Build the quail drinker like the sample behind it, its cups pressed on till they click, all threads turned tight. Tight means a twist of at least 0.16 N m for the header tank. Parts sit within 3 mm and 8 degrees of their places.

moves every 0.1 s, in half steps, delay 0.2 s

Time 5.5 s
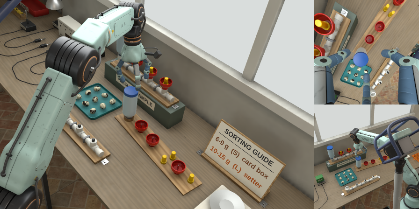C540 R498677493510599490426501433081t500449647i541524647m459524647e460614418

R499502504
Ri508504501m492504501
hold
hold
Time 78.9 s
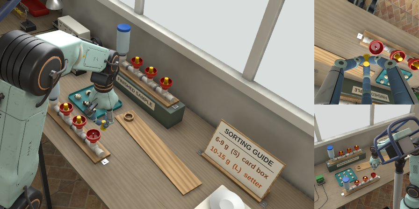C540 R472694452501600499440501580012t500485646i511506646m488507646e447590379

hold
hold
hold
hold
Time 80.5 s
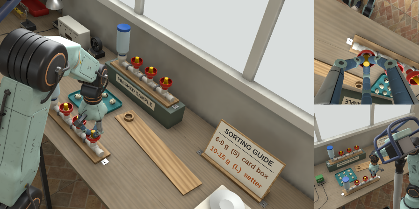C540 R466707451500600500439500579012t500485646i511506646m488507646e448592384

Rt500507496i490496494m509496495
hold
hold
Rt500503499i495497498m505498498
R500498500t500500501i500499500m500499500
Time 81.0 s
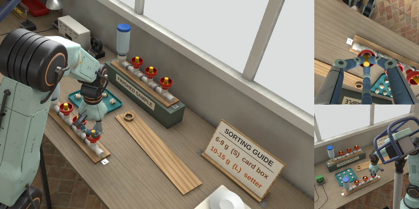C540 R466707451500600500439500579012t500486645i511507646m488507646e448592384

Rt500498500i502501500m498501500
R500496500t500496500i503502500m496502500
R500486500i503502500
R500468500t500498500i502501500m499501500
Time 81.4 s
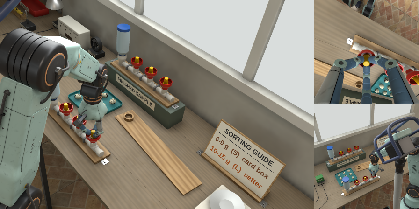C540 R466707451500600500439500579015t500484646i513507646m486508646e448592384

R500444498509500497500t500487500i512507500m489506500
R498422498517500495500t500481500i518510500m484509500
R499418496528500493500
R499426496536500492500
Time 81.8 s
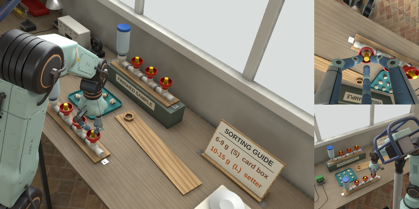C540 R466700451501600503439498579025t500479646i517510646m482510646e446590378

R499446496538502491500
R499468496536502492500m498501500
R500486498523502496500
R500496500
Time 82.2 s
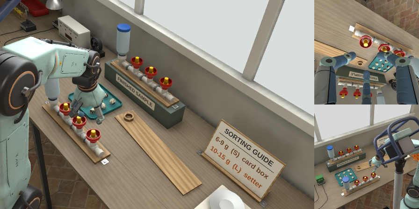C540 R466684451508596527439483577058t500462646i532519646m468518646e439587358

R500500502500500498500
hold
hold
hold
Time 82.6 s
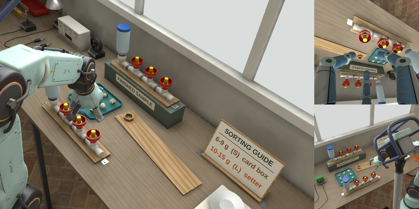C540 R466682451510593537439477576059t500462646i533519646m467519646e437587352

hold
hold
hold
hold
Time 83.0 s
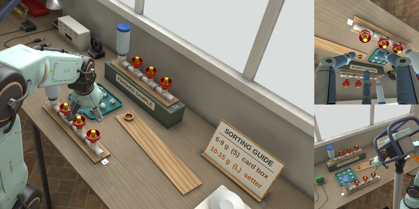C540 R466682451510593536439477576059t500462646i533519646m467519646e437587352

hold
hold
hold
hold
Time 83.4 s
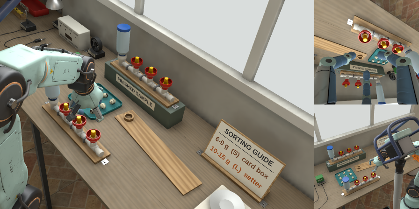C540 R466682451510593536439477576059t500462646i533519646m467519646e437587352

done
